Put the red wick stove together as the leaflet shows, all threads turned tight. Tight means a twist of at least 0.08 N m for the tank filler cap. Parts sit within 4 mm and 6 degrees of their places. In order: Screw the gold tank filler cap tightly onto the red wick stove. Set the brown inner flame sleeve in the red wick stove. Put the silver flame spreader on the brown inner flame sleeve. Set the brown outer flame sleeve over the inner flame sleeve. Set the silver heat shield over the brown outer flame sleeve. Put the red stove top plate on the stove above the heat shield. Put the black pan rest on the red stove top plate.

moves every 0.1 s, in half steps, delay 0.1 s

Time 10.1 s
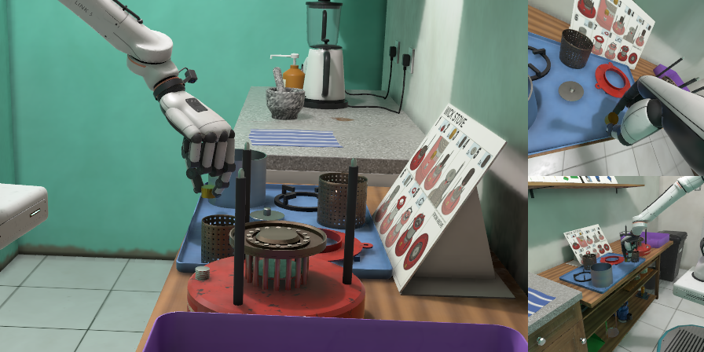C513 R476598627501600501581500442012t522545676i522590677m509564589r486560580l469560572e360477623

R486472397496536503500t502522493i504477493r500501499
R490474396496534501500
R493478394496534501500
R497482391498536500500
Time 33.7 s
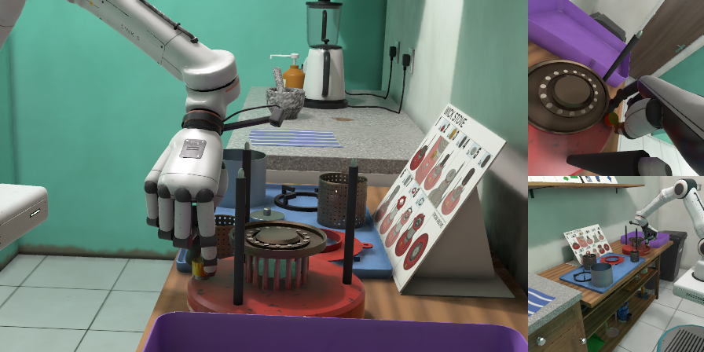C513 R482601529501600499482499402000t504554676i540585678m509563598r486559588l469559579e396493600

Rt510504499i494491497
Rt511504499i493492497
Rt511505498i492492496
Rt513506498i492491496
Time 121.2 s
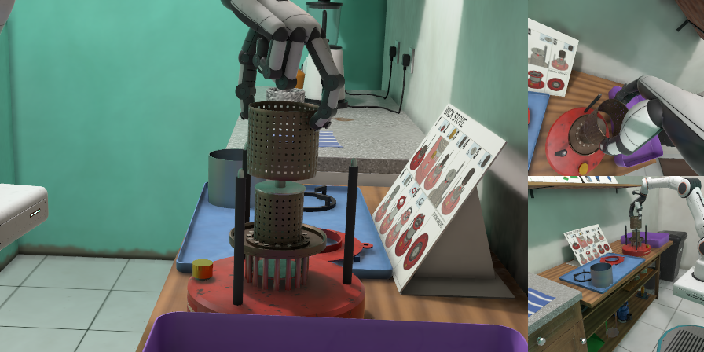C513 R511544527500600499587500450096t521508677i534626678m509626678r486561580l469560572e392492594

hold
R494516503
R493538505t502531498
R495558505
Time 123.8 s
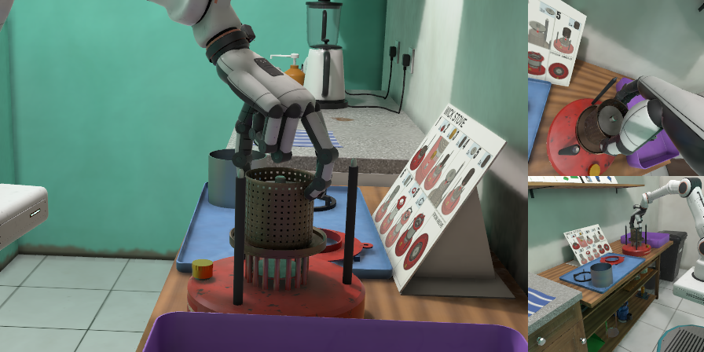C513 R510570528500600499587500450096t521508677i534626678m509626678r486561580l469560572e391492594

R498504502
R498504502
R498498500
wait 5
R498498502t501519499i499492500m500489499
R498496502t500503500i500499500m500498500
Rt500499500i500501500m500501500
Rt500499500i500502500m500502500
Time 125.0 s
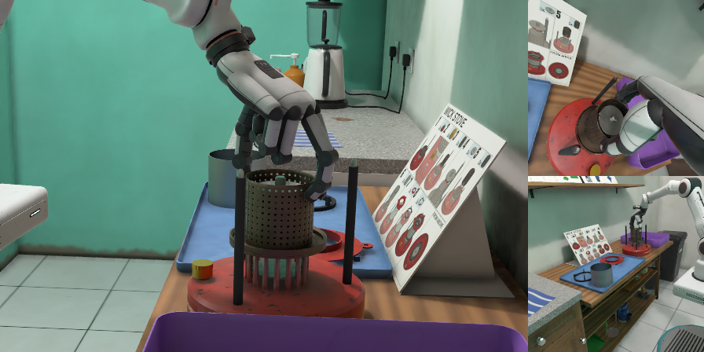C513 R510570528500600499587500450098t521507677i534626678m509626678r486561580l469560572e391492594

Rt500499500i500502500m500502500
R498492500t500498500i500503500m500502500
R498472500t500493500i500507500m500507500r500498503l501498503
R496448503t500487500i500512500m500512500r500496505l500498505
R496426513t501488500i500516499m500515500r500497509l501497508
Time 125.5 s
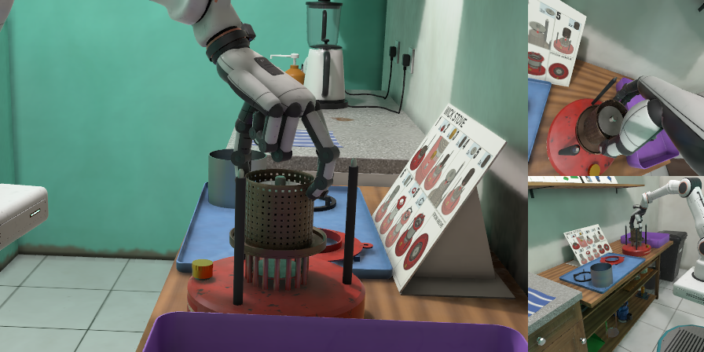C513 R510568528500600499587500450107t521503677i534631678m509631678r486560580l469559573e391492595

R493418530t500487499i500512499m500514500r500500506l501498506
R489438561500498500500i499506499r500500504l500500504
R486472590t500495499r500500503l500500502
R482492605r500500503l501500502
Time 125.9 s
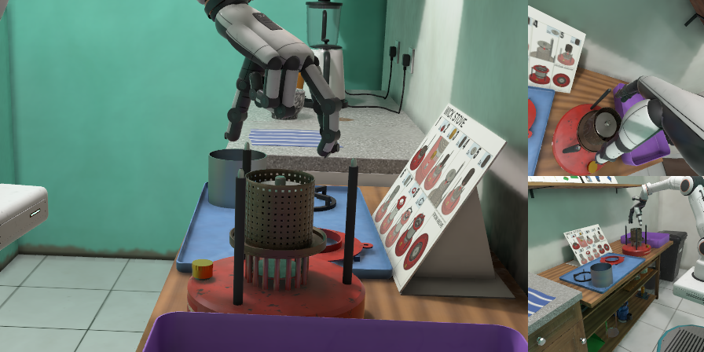C513 R509553535501600499587499451137t521486676i534648677m509649678r486558589l469556581e387488599

R482498605500498502500r500500503l501500502
R482500605r500500503l501500502
R481502607502498502500
R481500607l500499501
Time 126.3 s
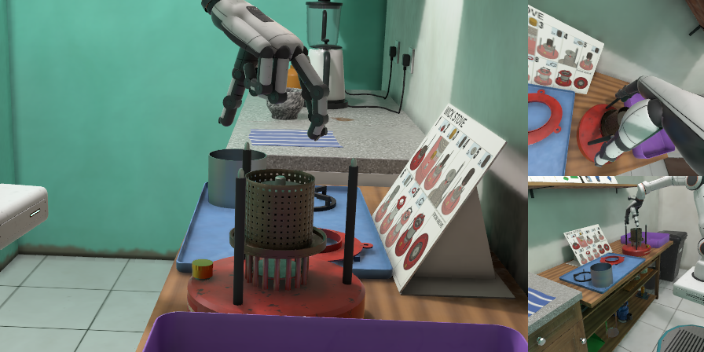C513 R506552557501600499587499451137t522485675i533648677m509649678r486557593l470556583e378482609

R482500605502498502500
R482504605502496502500
R480506605
R480508605
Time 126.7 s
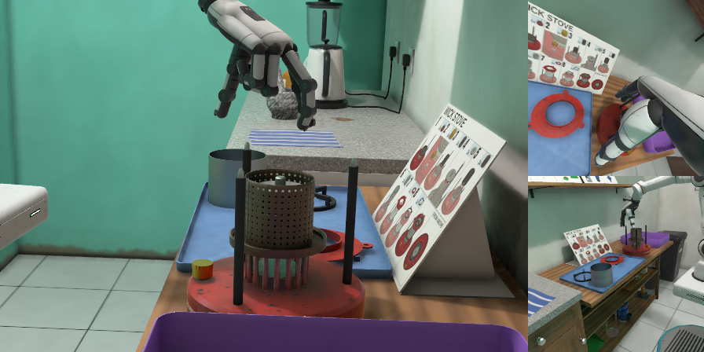C513 R503553581501600499588499453137t522485675i533648677m509649678r486557594l469555584e370479616

R482510605
R484514604502498502500
R483516600
R482518603502496502500
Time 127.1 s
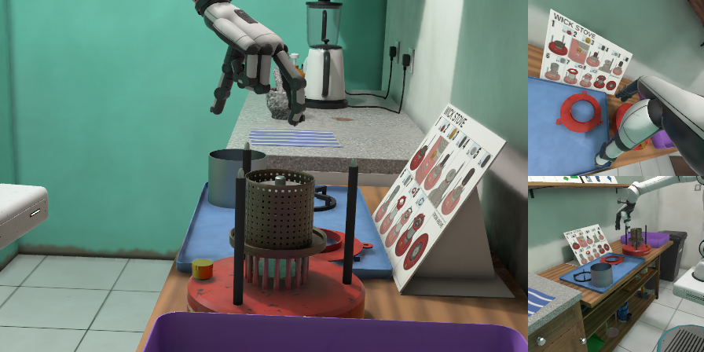C513 R500555604501600499588499453137t522485675i533648677m509649678r486557594l469555584e365478620

R481518601
R482522603
R483526599502498500500
R483528600
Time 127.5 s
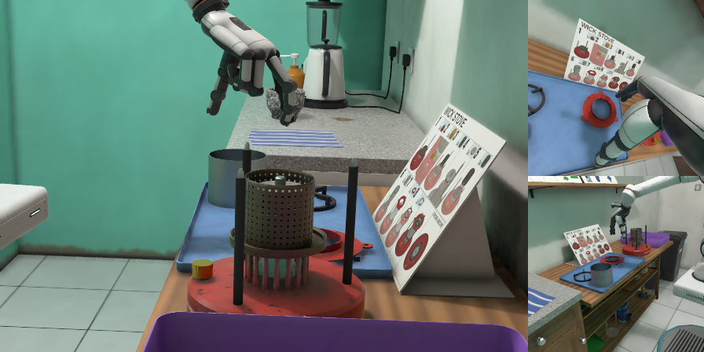C513 R496560626501600500589499455137t522485675i533648677m509649678r486557594l469555584e363478623

R483528599502498502500
R483530597
R483532597502496502500
R483532597
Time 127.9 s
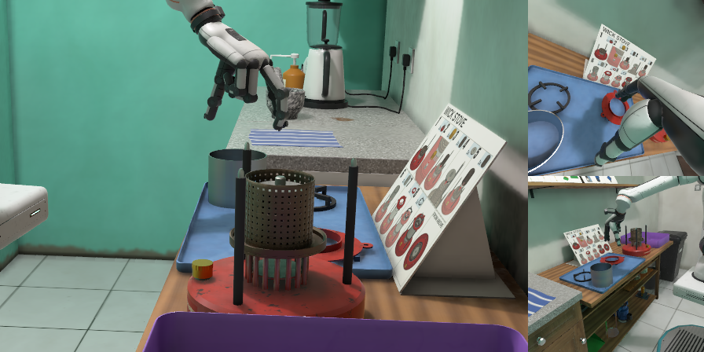C513 R493567649501600500589499455137t522485675i533648677m509649678r486557594l469555584e365478626

R483530597
R484530594502498500500
R484530592
R486528582
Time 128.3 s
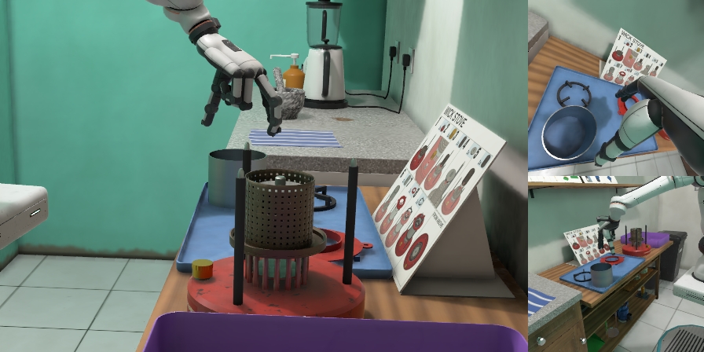C513 R490574670501600500590499457137t522485675i533648677m509649678r486557594l469555584e371480632

R487526565502498500500
R493528538
R497528515
R498520502
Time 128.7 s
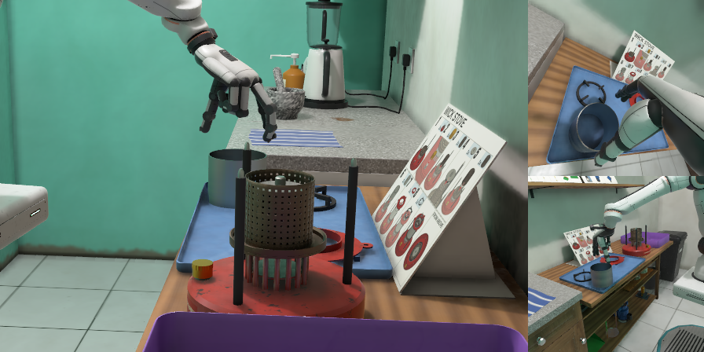C513 R488580685501600500591499458137t522484675i533648677m509649678r486557594l469555584e375483639

R498510498
hold
R498500498
hold
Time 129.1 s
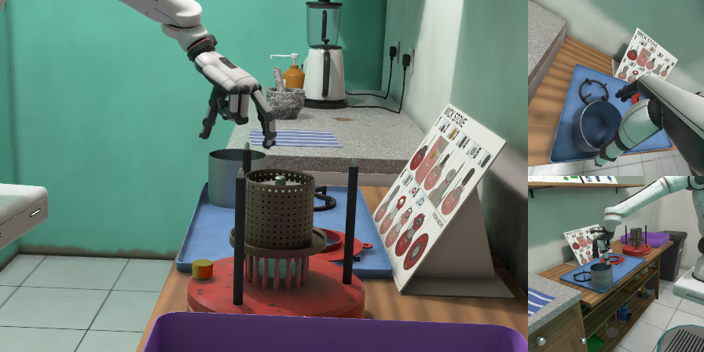C513 R488584686501600500591499458137t522485675i533648677m509649678r486557594l469555584e376483639

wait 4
R499500494
hold
hold
hold
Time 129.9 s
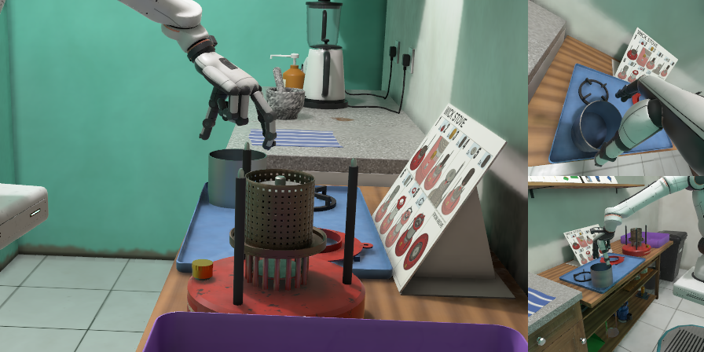C513 R488584685501600501591500458137t522485675i533648677m509649678r486557594l469555584e376483639

R501512504
R503526508
R503538506
R500538502500500500500
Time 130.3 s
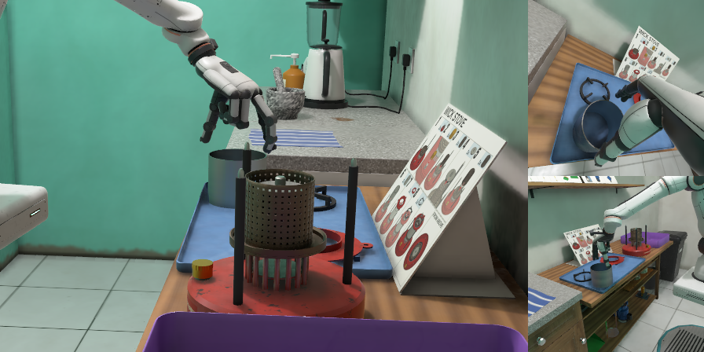C513 R489587687501600500591500458137t522485675i533648677m509649678r486557594l469555584e377484640

R498532500
R498522498500500500500
R498512498
hold
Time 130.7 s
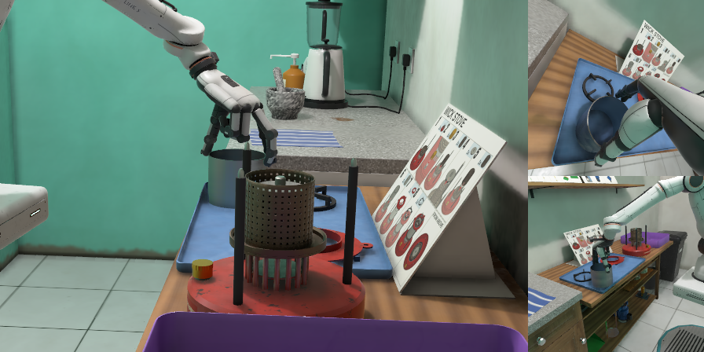C513 R489594687500600500591500458137t522485675i533648677m509649678r486557594l469555584e380485642

R500500498
hold
R498500498
hold
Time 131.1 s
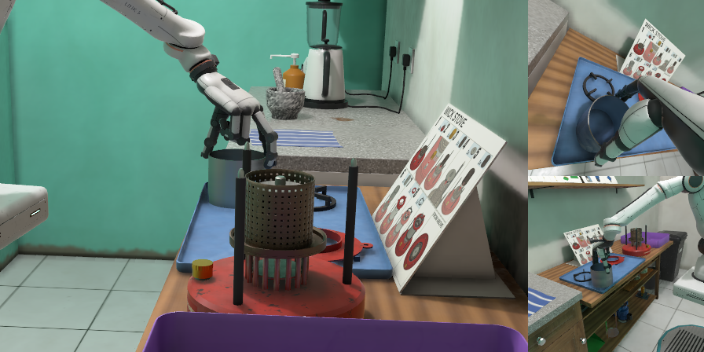C513 R489596687500600500591500458137t522485675i533648677m509649678r486557594l469555584e380485643

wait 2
Rt500505501i500495501m500494500
Rt500511501i500489501m500489500
Rt500508501i500493500m500488500
Rt500500501i500502500m500495500
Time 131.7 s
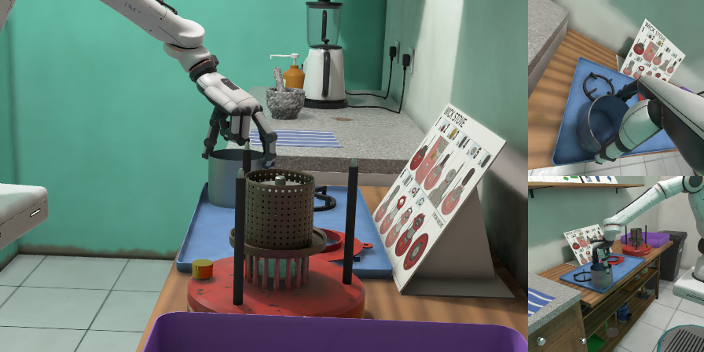C513 R489596687500600500591500458133t522489676i533643678m509643678r486557594l469555584e380485643

Rt500509502i500498501m500498500r500500499
Rt500522504i500491502m500493501r500500496l501501497
Rt500534503i499485502m500487500l501501496
Rt500534503i499483503m500483501r500500496
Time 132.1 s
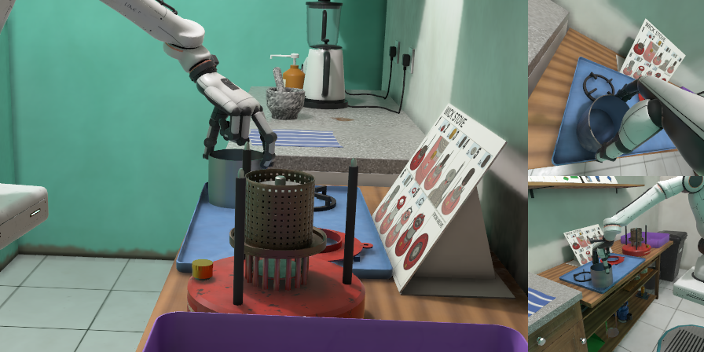C513 R489596687500600500591500458129t522491677i534642678m509641678r486557592l470556583e380485643

Rt501533503r500500496l501501496
Rm500483500r500500496
Rr500501496l501501497
Rr500501496l500501497
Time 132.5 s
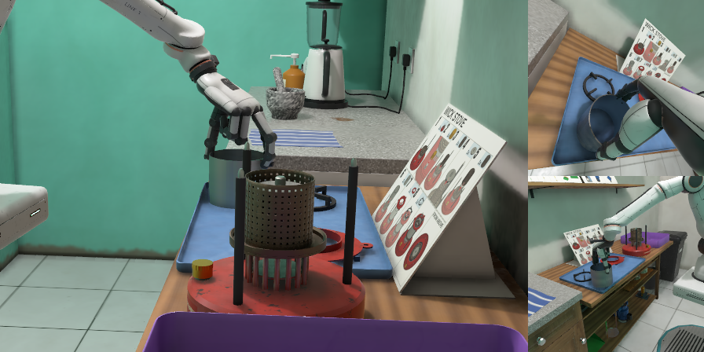C513 R489596687500600500591500458128t522493677i534642678m509641678r486557587l470557578e380485643

hold
R498496498r499501496l500501497
R498494498
R499480496r499501497l500501498
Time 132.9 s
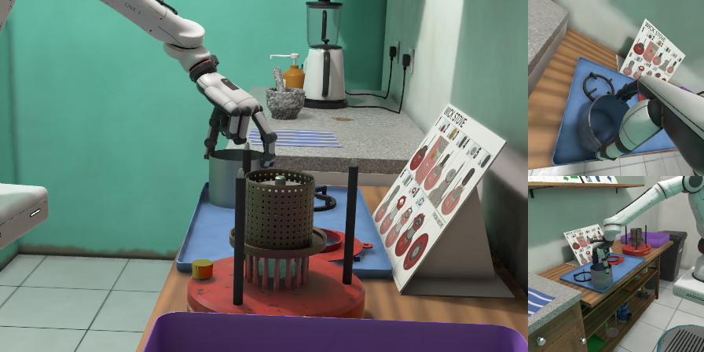C513 R489596687500600500591500458128t522493677i534642678m509641678r486558583l470558575e380485643

R500456490
R503438471r500502499
R506432444
R510430421
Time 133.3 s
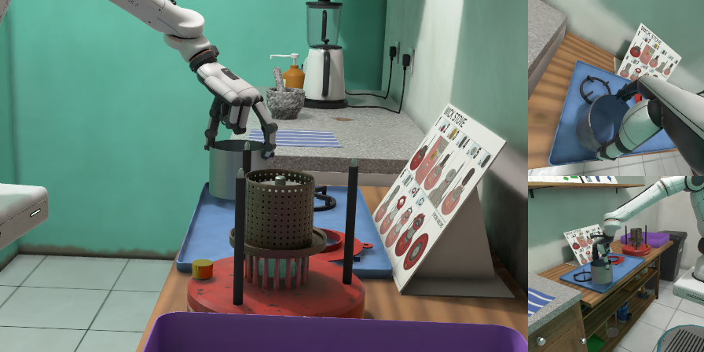C513 R489588684500600500591500458128t522493677i534642678m509641678r486559580l469559573e378484640

R511430415500502500500
R511430413
R511432415
R511430413498502500500
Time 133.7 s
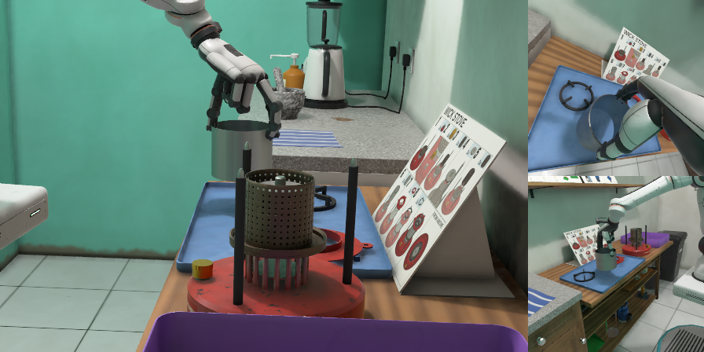C513 R492574667500600501590500457128t522493677i534642678m509641678r486560580l469559573e370480631

R511430413
R511430415500502500500
R511432415
R511430415
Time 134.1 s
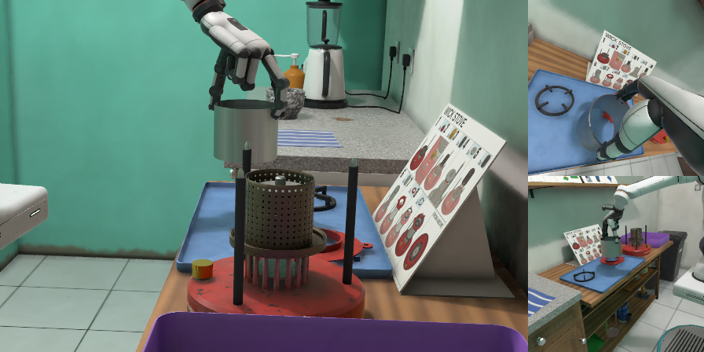C513 R494559648500600501590500456128t522493677i534642678m509641678r486560580l469559573e365478626

R509434415498502500500
R510434411
R512438408498504498500
R514442406
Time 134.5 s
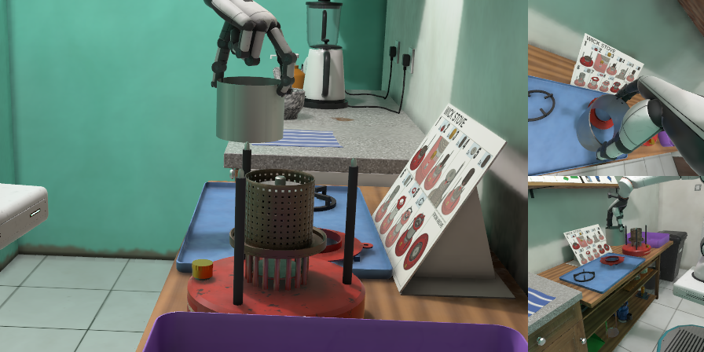C513 R497545629500600501590501456128t522493677i534642678m509641678r486560580l469559573e362478623

R511448405
R513452402
R513454400500502500500
R514458398
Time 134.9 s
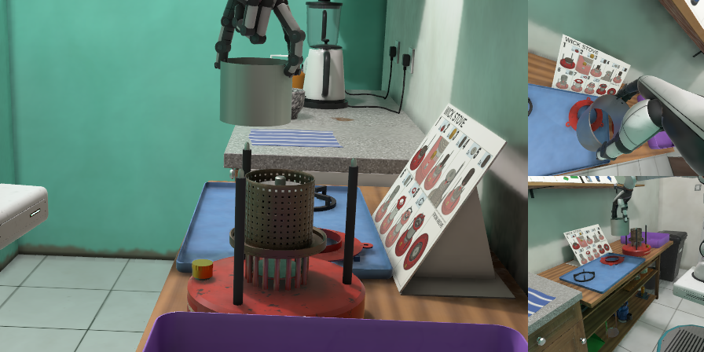C513 R500534609500600500589500455128t522493677i534642678m509641678r486560580l469559573e364478620

R514464396498502498500
R514470396498504498500
R512474396
R514478394
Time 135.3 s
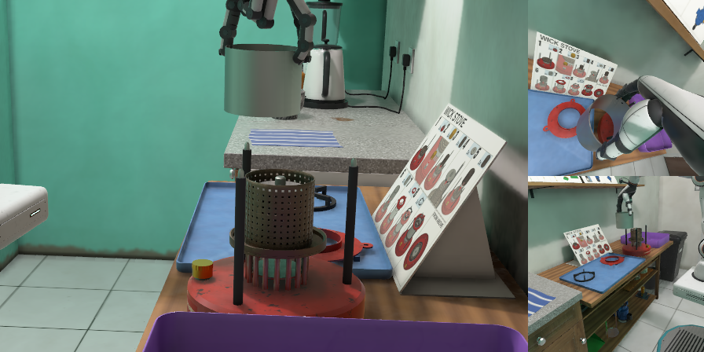C513 R503526586500600500588501453128t522493677i534642678m509641678r486560580l469559573e371480616

R513480392
R513484392498502498500
R514486394
R514488396500502498500
